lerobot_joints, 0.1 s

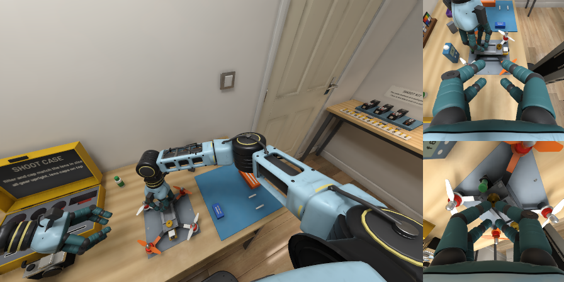R joints 75 9 -94 78 84 -78 -164, 440 38 890, -11 9 -99, -60 -80 0, 5, tips 19 -11 131, 19 10 130, -19 10 131, -19 -11 131. L joints 56 81 -73 113 131 -57 9, 393 193 989, -1 -79 -62, -100 2 0, 26, tips 19 21 131, 19 -21 131, -19 -21 131, -19 21 131. Torso joints 748. Base. Camera 127 -34 1456, 68 -32 -66, -42 -91 0
{"right_j1.pos": 75.0, "right_j2.pos": 9.4, "right_j3.pos": -94.0, "right_j4.pos": 77.8, "right_j5.pos": 84.3, "right_j6.pos": -78.2, "right_j7.pos": -164.3, "right_grip.pos": 4, "right_thumb_x.pos": 18.6, "right_thumb_y.pos": -10.8, "right_thumb_z.pos": 130.8, "right_index_x.pos": 18.6, "right_index_y.pos": 10.4, "right_index_z.pos": 130.5, "right_middle_x.pos": -18.6, "right_middle_y.pos": 10.3, "right_middle_z.pos": 131.2, "right_ring_x.pos": -18.6, "right_ring_y.pos": -10.6, "right_ring_z.pos": 131.1, "left_j1.pos": 55.9, "left_j2.pos": 80.7, "left_j3.pos": -73.3, "left_j4.pos": 113.1, "left_j5.pos": 131.0, "left_j6.pos": -56.7, "left_j7.pos": 9.2, "left_grip.pos": 23, "left_thumb_x.pos": 18.6, "left_thumb_y.pos": 20.9, "left_thumb_z.pos": 131.2, "left_index_x.pos": 18.6, "left_index_y.pos": -20.9, "left_index_z.pos": 131.1, "left_middle_x.pos": -18.6, "left_middle_y.pos": -21.1, "left_middle_z.pos": 131.4, "left_ring_x.pos": -18.6, "left_ring_y.pos": 21.1, "left_ring_z.pos": 131.1, "t1.pos": 748.1, "forward.pos": 0.0, "left.pos": 0.0, "turn_left.pos": 0.0}

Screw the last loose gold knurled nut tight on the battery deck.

{"right_j1.pos": 73.0, "right_j2.pos": 10.6, "right_j3.pos": -92.5, "right_j4.pos": 79.0, "right_j5.pos": 80.1, "right_j6.pos": -75.2, "right_j7.pos": -132.0, "right_grip.pos": 4, "right_thumb_x.pos": 18.8, "right_thumb_y.pos": -10.4, "right_thumb_z.pos": 130.7, "right_index_x.pos": 18.6, "right_index_y.pos": 11.5, "right_index_z.pos": 131.7, "right_middle_x.pos": -18.6, "right_middle_y.pos": 11.0, "right_middle_z.pos": 131.2, "right_ring_x.pos": -18.6, "right_ring_y.pos": -10.2, "right_ring_z.pos": 131.3, "left_j1.pos": 56.0, "left_j2.pos": 80.3, "left_j3.pos": -73.3, "left_j4.pos": 112.6, "left_j5.pos": 131.0, "left_j6.pos": -56.9, "left_j7.pos": 9.3, "left_grip.pos": 23, "left_thumb_x.pos": 18.6, "left_thumb_y.pos": 21.0, "left_thumb_z.pos": 131.3, "left_index_x.pos": 18.6, "left_index_y.pos": -20.6, "left_index_z.pos": 131.4, "left_middle_x.pos": -18.6, "left_middle_y.pos": -21.7, "left_middle_z.pos": 131.2, "left_ring_x.pos": -18.6, "left_ring_y.pos": 21.6, "left_ring_z.pos": 131.5, "t1.pos": 747.5, "forward.pos": -0.1, "left.pos": 0.0, "turn_left.pos": 0.0}
